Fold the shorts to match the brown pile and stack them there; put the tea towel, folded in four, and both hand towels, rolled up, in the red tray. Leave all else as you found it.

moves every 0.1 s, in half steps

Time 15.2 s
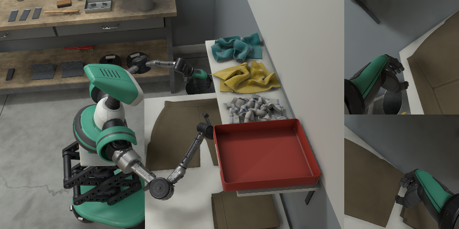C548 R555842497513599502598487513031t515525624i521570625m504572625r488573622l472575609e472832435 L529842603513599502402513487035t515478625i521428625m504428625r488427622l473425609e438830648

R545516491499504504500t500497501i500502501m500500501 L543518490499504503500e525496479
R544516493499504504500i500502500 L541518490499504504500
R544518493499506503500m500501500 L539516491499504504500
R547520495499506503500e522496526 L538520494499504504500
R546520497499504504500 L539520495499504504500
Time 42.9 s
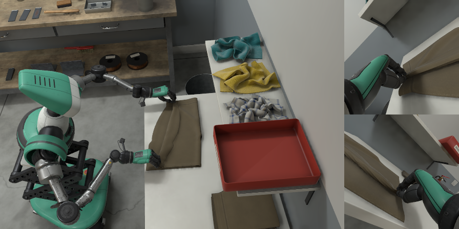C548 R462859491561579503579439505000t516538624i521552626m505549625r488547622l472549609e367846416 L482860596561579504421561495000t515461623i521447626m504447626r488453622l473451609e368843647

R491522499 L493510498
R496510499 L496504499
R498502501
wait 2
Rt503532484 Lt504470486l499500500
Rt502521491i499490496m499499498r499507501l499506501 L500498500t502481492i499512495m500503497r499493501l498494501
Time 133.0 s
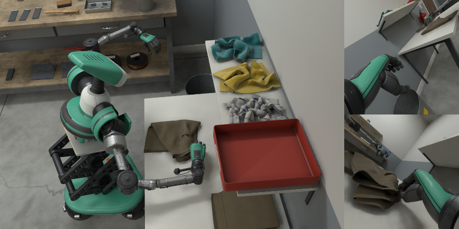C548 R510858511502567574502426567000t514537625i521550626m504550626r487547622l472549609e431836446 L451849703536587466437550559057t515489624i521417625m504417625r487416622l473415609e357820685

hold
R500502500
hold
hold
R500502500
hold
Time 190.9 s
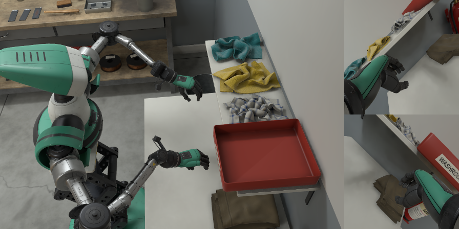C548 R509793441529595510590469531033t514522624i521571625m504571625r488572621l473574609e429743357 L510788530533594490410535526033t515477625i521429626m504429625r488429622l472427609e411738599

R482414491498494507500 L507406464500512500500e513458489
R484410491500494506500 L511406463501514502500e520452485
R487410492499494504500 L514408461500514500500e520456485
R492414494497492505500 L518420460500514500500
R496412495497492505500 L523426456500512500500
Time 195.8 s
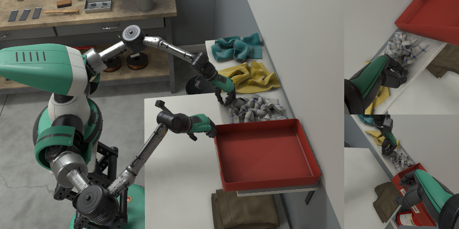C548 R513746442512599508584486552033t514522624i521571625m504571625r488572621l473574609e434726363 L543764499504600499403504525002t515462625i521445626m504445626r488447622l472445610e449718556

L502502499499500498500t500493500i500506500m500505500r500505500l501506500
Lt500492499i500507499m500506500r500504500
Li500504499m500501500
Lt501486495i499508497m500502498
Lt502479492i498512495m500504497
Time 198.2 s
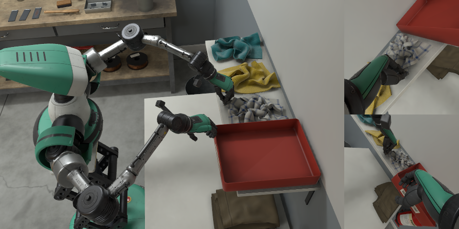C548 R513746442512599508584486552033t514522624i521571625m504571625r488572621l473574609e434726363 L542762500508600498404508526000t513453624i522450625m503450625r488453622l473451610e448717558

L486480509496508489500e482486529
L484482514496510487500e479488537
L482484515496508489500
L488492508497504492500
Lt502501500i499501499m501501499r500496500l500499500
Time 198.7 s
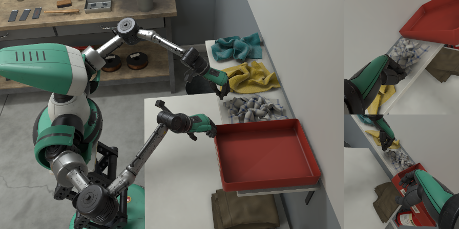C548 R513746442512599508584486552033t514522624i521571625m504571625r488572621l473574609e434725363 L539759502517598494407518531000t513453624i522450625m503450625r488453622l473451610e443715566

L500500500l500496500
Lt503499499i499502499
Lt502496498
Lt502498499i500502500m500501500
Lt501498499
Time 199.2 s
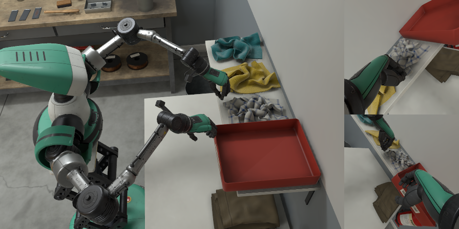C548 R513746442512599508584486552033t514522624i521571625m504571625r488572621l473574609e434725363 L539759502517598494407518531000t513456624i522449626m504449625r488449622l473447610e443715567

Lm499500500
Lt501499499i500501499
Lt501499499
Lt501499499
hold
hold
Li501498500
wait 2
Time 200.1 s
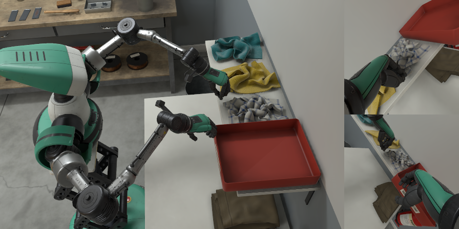C548 R513746442512599508584486552033t514522624i521571625m504571625r488572621l473574609e434725363 L539759502517598494407518531000t512457623i522452625m503449625r488449622l473447610e443715567

L498498501499500496500t501498499i501497501
L496498501498500494500t501506500i502490502m499493501r499493501l498494501
L497500503496498493500t500523502i503475504m498477503r499483501l498479502
L497500503496498493500t501530501i501466502m500472501r500472500l499472501
L499498504497498492500t501530500i500468499m501473499r500472499l500477499
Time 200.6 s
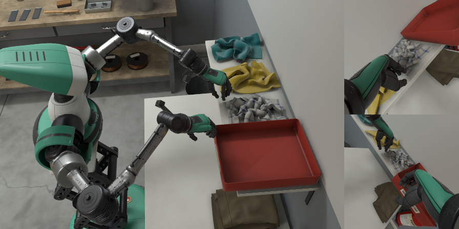C548 R513746442512599508584486552033t514522624i521571625m504571625r488572621l473574609e434725363 L538759502521597492407522530017t513470624i524439628m502436627r487438623l470434612e441715569

L499498504497498492500m502485498l501487498
L499500503497498492500i498492498m501492499r500491499l502492498
L497502503497498492500t500502500i498498499
L497500503495498491500
L497500503495498491500t501499501l500499500
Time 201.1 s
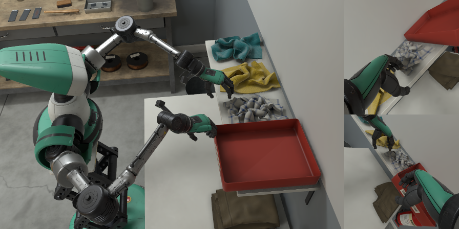C548 R513746442512599508584486552033t514522624i521571625m504571625r488572621l473574609e434725363 L538759503529595490409531527064t514493624i522414626m503414626r487414622l473413609e440716572

L497500503497498492500
L497500503497498492500i499501500m501500500
L497498503496498493500
L497500503496498493500
L499498503497498492500
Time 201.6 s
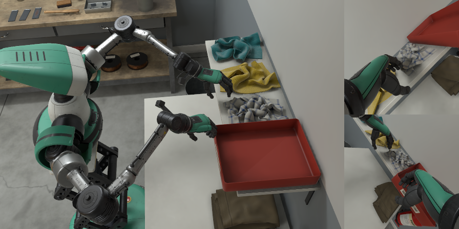C548 R513746442512599508584486552033t514522624i521571625m504571625r488572621l473574609e434725363 L538759504536592487411538524063t515492625i521415626m504414626r487414622l473412609e438717575

L499498503497498492500
L497500503496498493500
L496500501496498493500
L499500503497498491500
L499502503497498491500e496508508
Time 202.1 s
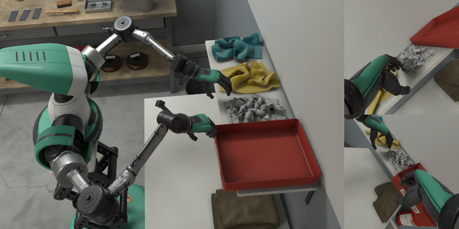C548 R513746442512599508584486552033t514522624i521571625m504571625r488572621l473574609e434725363 L538758505543589485413545521062t515492625i521415626m504414626r487414622l473412609e437720577

L503514501497498491500
L506524500496496489500
L508530497496494487500
L508528497493494485500
L506526498493496485500
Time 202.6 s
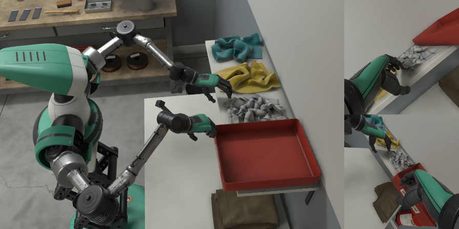C548 R513746442512599508584486552033t514522624i521571625m504571625r488572621l473574609e434725363 L539763504552584484418554517062t515492625i521415626m504414626r487414622l473412609e438727579

L502522499495496485500
L499518498497496491500
L499516498e502510499
L500516500499500498500e500504500
L500514500
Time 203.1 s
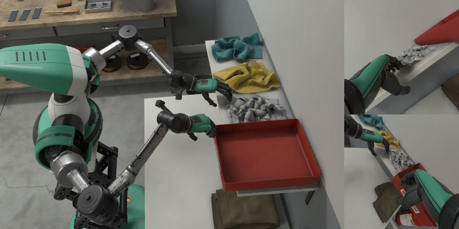C548 R513746442512599508584486552033t514522624i521571625m504571625r488572621l473574609e434725363 L540769504559579483422562513062t515492625i521415626m504414626r487414622l473412609e438733580

L500512500
L500508500
hold
hold
hold
L500500500
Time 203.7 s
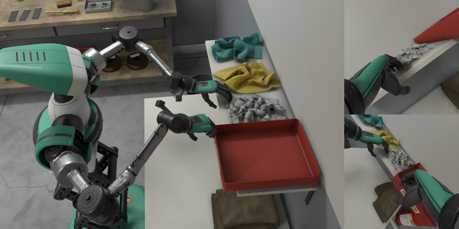C548 R513746442512599508584486552033t514522624i521571625m504571625r488572621l473574609e434725363 L540771504560579483422562513062t515492625i521415626m504414626r487414622l473412609e439734580

L500502500504500499500
L500502500508500499500
L498502501512500498500
L498502501514500497500
L500504500511500496500
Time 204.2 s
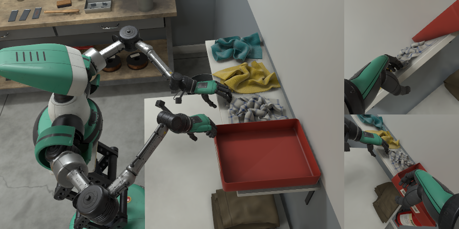C548 R513746442512599508584486552033t514522624i521571625m504571625r488572621l473574609e434725363 L540772504561579490423562518063t515492625i521414626m504414626r487414622l473412609e439733579

Li501501500
hold
hold
L500502500501500502500
L497502499i500502500
L494502500i500502500
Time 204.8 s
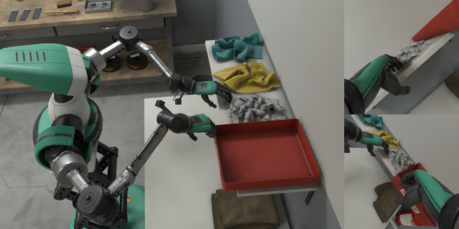C548 R513746442512599508584486552033t514522624i521571625m504571625r488572621l473574609e434725363 L540772505561579491424562519063t515492625i521413626m504414626r487414622l473412609e439733579

L489502499i500503499
L485500501
L481500500
L479500501i500504500
L479502501
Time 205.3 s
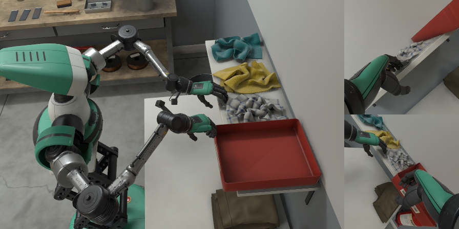C548 R513746442512599508584486552033t514522624i521571625m504571625r488572621l473574609e434725363 L535772505561579491424562519063t515492625i521414625m504414626r487414622l473412609e438733581

L481502500
L481502500e492496509
L482502502i500504501e494496506
L484500501e494496506
L487500500e495498504
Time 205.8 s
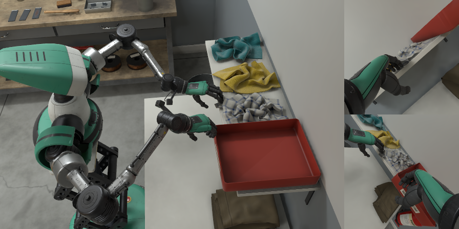C548 R513746442512599508584486552033t514522624i521571625m504571625r488572621l473574609e434725363 L531772505561579491424562519063t515492625i521413625m504414626r487414622l473412609e435733583

L491500499i499506501e496498501
Li499505500
L500502500
Li500506500
Li500506500
Lt500501500i500504500m500501500r500501500
L502496499t500496500i501501500m500505500r500505500l500505500
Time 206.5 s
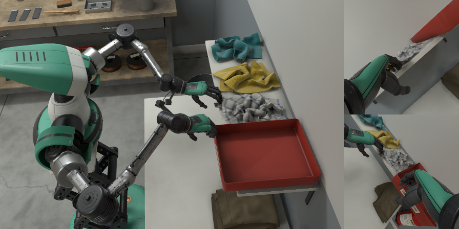C548 R513746442512599508584486552033t514522624i521571625m504571625r488572621l473574609e434725363 L530772504561579491424562519063t515492625i520413626m504415626r487414622l473412609e435733583

L504490499i501500500
L505488496i500499500m500505500r500505500
L505490496498500501500t500497500m500505500r500505500l500503500
L504492494t500496500i500499500m500505500r500505500l500504500
L504494494m500505500r500505500l500504500
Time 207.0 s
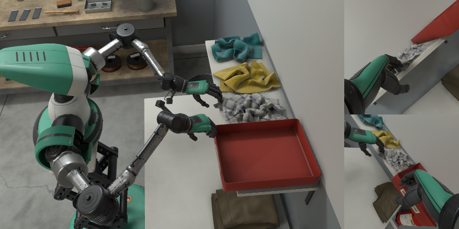C548 R513746442512599508584486552033t514522624i521571625m504571625r488572621l473574609e434725363 L531770503561579491423561519054t515486625i521413626m504423626r487423622l473420609e436732582

L503494497t500496500m500506500r500505500l500504500
L503496497498500501500t500496500m500506500r500505500l500504500
L505496496t500496500m500506500r500505500l500504500
L505496496498500501500t500495500m500506500r500505500l500504500
L503494497t500496500m500506500r500505500l500504500
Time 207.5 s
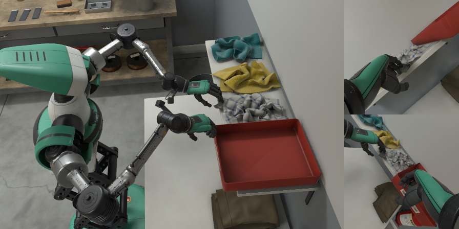C548 R513746442512599508584486552033t514522624i521571625m504571625r488572621l473574609e434725363 L532769502560579490423561518043t515481625i521413626m504432626r487430622l472426609e437732581

L503494495497500499500t500495500m500506500r500505500l500504500
L503494495t500495500m500506500r500505500l500505500
L505496496498500501500t500495500m500506500r500505500l500505500
L505496496t500495500m500506500r500505500l500505500
L503496495t500495500m500506500r500505500l500505500
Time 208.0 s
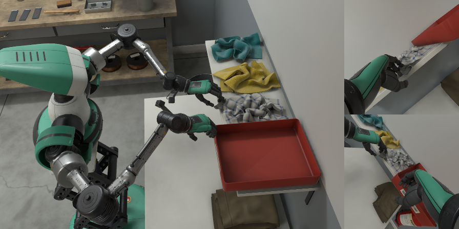C548 R513746442512599508584486552033t514522624i521571625m504571625r488572621l473574609e434725363 L533768501560579489423562517032t515474625i521413626m504441626r487438622l472433609e437732580

L503496495498500501500t500494500m500500499r500505500l500506500
L505496496t500495500r500505500l500506500
L505496496t500495500r500505500l500506500
L503494497498500501500t500495500r500505500l500506500
L503494497t500495500r500506500l500506500
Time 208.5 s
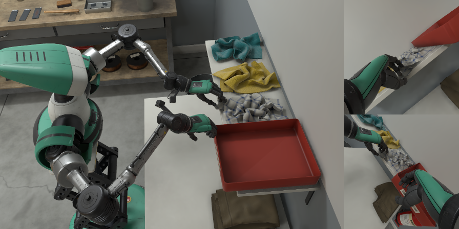C548 R513746442512599508584486552033t514522624i521571625m504571625r488572621l473574609e434725363 L534766500560579487423561516024t515466625i521413626m504440625r487446622l472443610e438731579

Lt500494500r500506500l500506500
Lt500494500r500506500l500506500
Lt499495500l501506500
Lt499494500
Lt500494500
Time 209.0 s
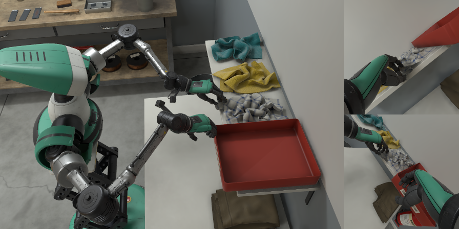C548 R513746442512599508584486552033t514522624i521571625m504571625r488572621l473574609e434725363 L534766500560579487423561516016t515458625i521413626m504440625r487452622l473451610e438731579

hold
Lt501495498i500502500m500501500r500488501l498492500
Lt501486495i500509500m500505499r500481500l500480500
Lt502480491i500513499m500507498
Lt502481492i500512499m500506498l501488499
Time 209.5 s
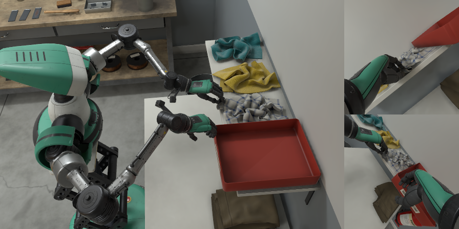C548 R513746442512599508584486552033t514522624i521571625m504571625r488572621l473574609e434725363 L534766500560579487423561516000t517442620i521423625m504444624r487435622l473433610e438731579

L500500500t501489495i500506499r500498500l500497499
Lt499503502i500498500m500501500r500501500l500501500
Lt498506503i500499500m500502501r500503500l500503500
hold
hold
Lt499502501i500501500m500501500r500501500l500501500
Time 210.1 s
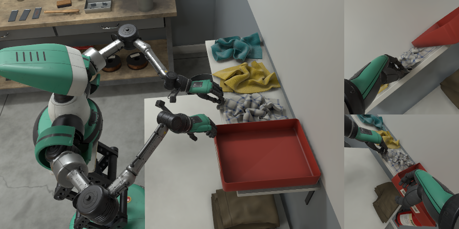C548 R513746442512599508584486552033t514522624i521571625m504571625r488572621l473574609e434725363 L534766500560579487423561516000t517441620i521424625m504448624r487437622l472435609e438731579

hold
L498496501r500501500
L497488503501502502500l500501500
L496480506502504506500e492476503
L492476509504504511500
L490472514504508513500t499499499i500502500m500501499
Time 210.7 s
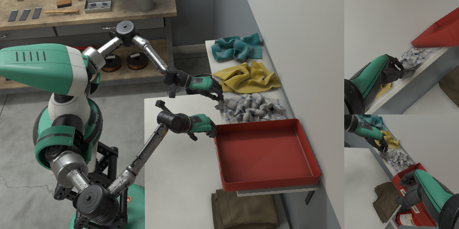C548 R513746442512599508584486552033t514522624i521571625m504571625r488572621l473574609e434725363 L533763501556582487420558518000t517441620i521425625m504449624r487438622l472436609e437727580

L489474518505512515500t498512504i500501501m500500501r500502500l500501500
L489474523505514515500i500504500m500503501r500506500l500505500
L488476527505514515500t498515504i500504500m500501501
L488482527505512515500i500505500r500506500l500505500
L488488521504510511500i500504500r500506500l500505500
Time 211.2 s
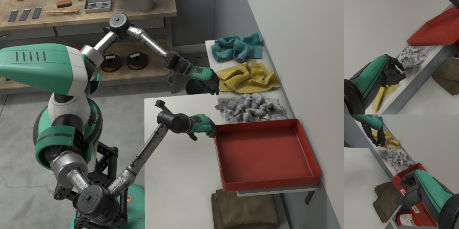C548 R513746442512599508584486552033t514522624i521571625m504571625r488572621l473574609e434725363 L530757507543589485416546530000t517452623i521429625m504452624r487444622l472441609e431719583

L492492515503508508500i500504500r500505500l500505500
L496496508i500505500l500505500
hold
Li500504500
Li500505500
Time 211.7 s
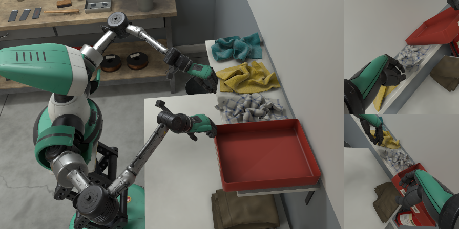C548 R513746442512599508584486552033t514522624i521571625m504571625r488572621l473574609e434725363 L529756509539591484416542534000t516455624i521436625m504451625r487449622l472447609e429718584

hold
Lt499508500i500506500m500493500r500494500l500494500
L494504496499498496500t499513500i500499500m500490500r501494499l500490500
L490508489497496491500t499513500i500497500r500488500l500490500e497508505
L486514484494492483500m500492501l500493500e499520509
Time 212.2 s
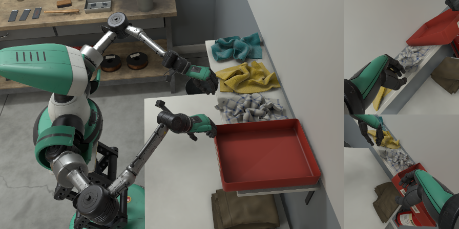C548 R513746442512599508584486552033t514522624i521571625m504571625r488572621l473574609e434726363 L527757507544588484417547531012t515467624i521438625m504441625r488440622l472438609e429719585

L484518478493490479500r500494500l500495500
L485518475490490476500
L488518477490492476500
L493518479492492475500m500499500
L495518480492490475500
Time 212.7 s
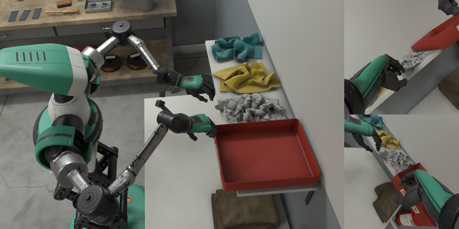C548 R513746442512599508584486552033t514522624i521571625m504571625r488572621l473574609e434726363 L525761502562577483426564521017t515469624i521437625m504437626r488436621l472434609e431730586

L500520481492490477500
L506520481493492479500
L512518485495494480500
L517514488496496482500e518524483
L518508490e516510484
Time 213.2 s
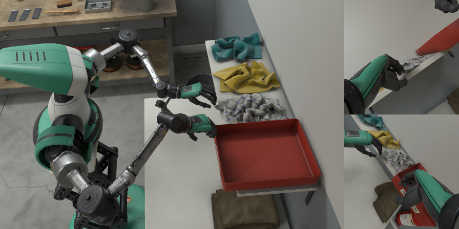C548 R513746442512599508584486552033t514522624i521571625m504571625r488572621l473574609e434725363 L528766497577562483439578513017t515469624i521437625m504437626r488436621l472434609e436740582

L518502492e514502485
R499500498 L520502495e509502490
L520498495499500498500e511500488
L516500497
L513500500
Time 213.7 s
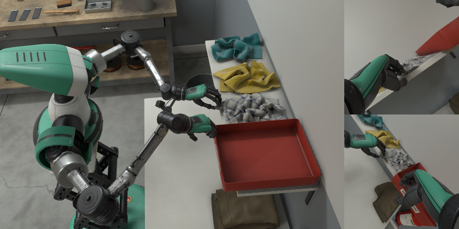C548 R513746442512599508584486552033t514522624i521571625m504571625r488572621l473574609e434726363 L533766496577561483440579512017t515469624i521437625m504437626r488436621l472434609e439740579

hold
L503500501
L500500500
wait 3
Lt500496500i500505500m500506500r500504500l500505500
hold
Li500505500m500506500r500504500l501505500
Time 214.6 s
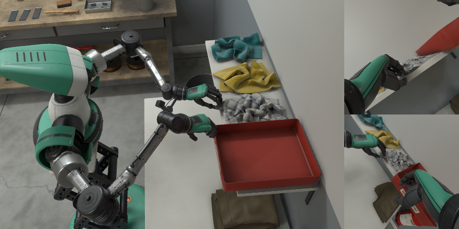C548 R513746442512599508584486552033t514522624i521571625m504571625r488572621l473574609e434726363 L534766496577561483440579512011t515467624i521440626m504441626r488439621l472438609e440740579

Lt500497501i500506500m500506500r500505500l501505500
Lt500497501i500505500m500506500l500505500
Lt500496500i500506500m500506500r500505500l500505500
Lt500494499i500506499m500506499r500505500l500505500
Lt500494499i500506499m500506499r500505500l500505500
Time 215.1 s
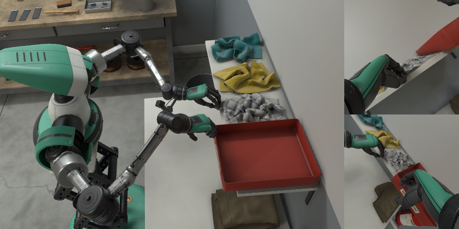C548 R513746442512599508584486552033t514522624i521571625m504571625r488572621l473574609e434726363 L534766496577561483440579512000t515463625i521448626m504449626r488446622l472445609e440740579

Li500506498r500505500l500505500
Lt500496499i500503499m500502499r500506500l500505500
Lt501486496i499507498m500505498
Lt502476490i498512495m501507496
Lt503468486i498516493m501510495
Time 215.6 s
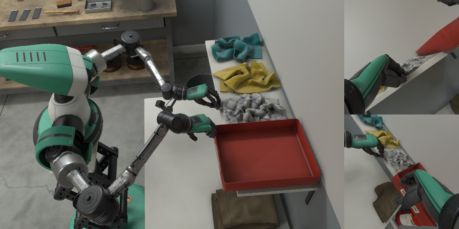C548 R513746442512599508584486552033t514522624i521571625m504571625r488572621l473574609e434726363 L534766496577561483440579512000t515461625i522449626m504451626r488453622l472451609e440740579

Lt503470486i498517492
hold
Li501519492
Lm502508496
L500500500
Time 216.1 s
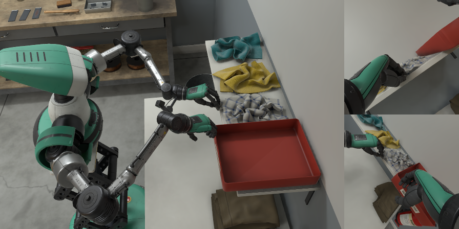C548 R513746442512599508584486552033t514522624i521571625m504571625r488572621l473574609e434726363 L534766496577561483440579512000t515458624i523448626m504453625r488453622l472451609e440740579

hold
Lt503472487m500508496
hold
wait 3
L498494501501500504500
L495488504502502506500
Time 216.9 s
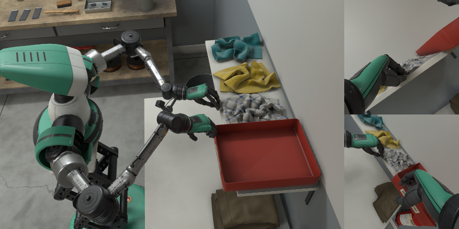C548 R513746442512599508584486552033t514522624i521571625m504571625r488572621l473574609e434726363 L534766496577562484439578513000t516458624i524449626m506453625r488453622l472451609e439739579

L489480510503502508500
L484478516504504511500
L480476523504510513500
L478478529506516513500
L474480536506520513500
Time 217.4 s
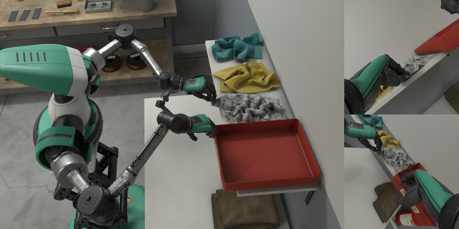C548 R513746442512599508584486552033t514522624i521571625m504571625r488572621l473574609e434726363 L529761501569570481433571520000t516458624i524448626m506453625r488453622l472451609e433733585

L472480543506520513500
L469482551504520513500e441468537
L466484556504520513500e436462534
L462484563506518513500
L461488566507518515500t502472486
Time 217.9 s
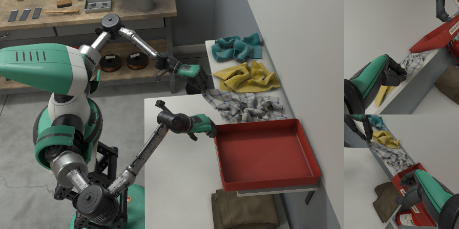C548 R513746442512599508584486552033t514522624i521571625m504571625r488572621l473574609e434725363 L521757512557577473431563534000t516457624i524448626m506453626r488453622l472451609e416725595

L467490558506516511500
L477490544504510507500e455460505
L489496525e478476499
L499500509501502504500e493488498
L500500500e501494497
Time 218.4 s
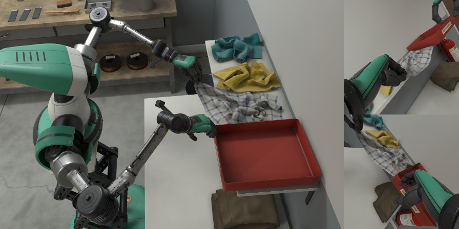C548 R513746442512599508584486552033t514522624i521571625m504571625r488572621l473574609e434726363 L514755523549582469430558543000t516457624i524449626m506453626r488453622l472451609e406718597

Le500498500
hold
hold
R496504506501500496500t501503500i500497500m500497500r500498500l500497500 L501500502
R493508511505502490500t501505500i500495500m500495500r500496500l500495500 L503498508
